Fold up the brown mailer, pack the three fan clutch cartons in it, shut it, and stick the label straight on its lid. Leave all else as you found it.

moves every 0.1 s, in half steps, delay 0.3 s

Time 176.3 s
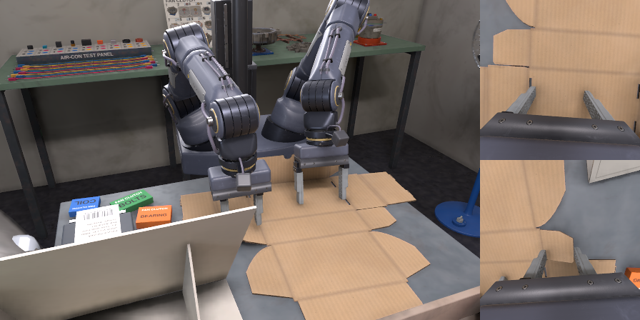C528 R502619402506600501403506479051e469546472 L546624430505596473402500481090e568531511

R525486507
R526488507501498493500
R526490507
R522496506
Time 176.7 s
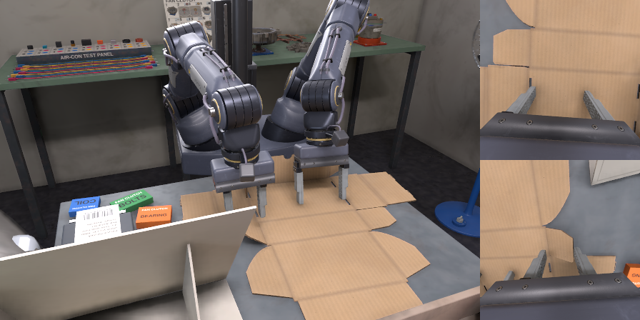C528 R504614402507600502403508479051e470545472 L546624430505596472402500481090e568531511

hold
hold
hold
R519498505504498483500
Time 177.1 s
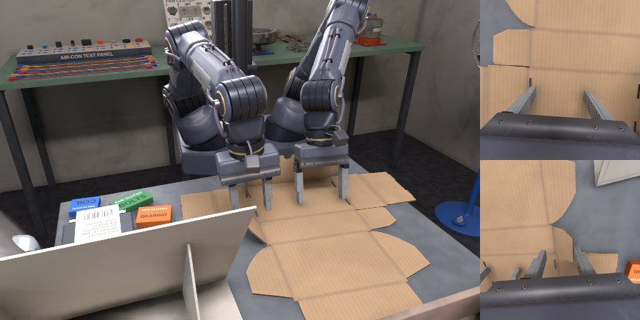C528 R506611403509600502403509478051e471545473 L546624430505596472402500481090e568531511

R526490507507498474500
R532486509508500467500
R532488509507500469500
R536492509507500469500
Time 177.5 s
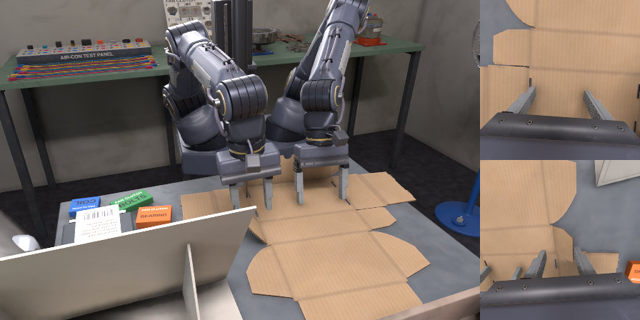C528 R507611403509600502403509478051e470545473 L546624430505596472402500481090e568531511

R539496510508498471500
R539502510508498473500
R539508510507500475500
R537516511506500478500
